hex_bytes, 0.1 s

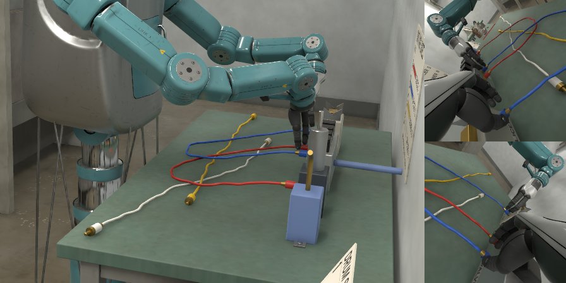R 252 481 1649, 11 99 0, 23 -3 97, 27, tips 15 26 124, 21 68 126, 4 67 125. L 306 482 1862, 12 99 -6, 22 4 97, 27, tips 16 -26 124, 21 -68 126, 4 -68 125. Base. Camera 567, 2 29 96, 100 -6 0

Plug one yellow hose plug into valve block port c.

7F78047A6800800800B718008008008008008008008008007F57FC7A7800800800B8E800800800800800800800800800800800800
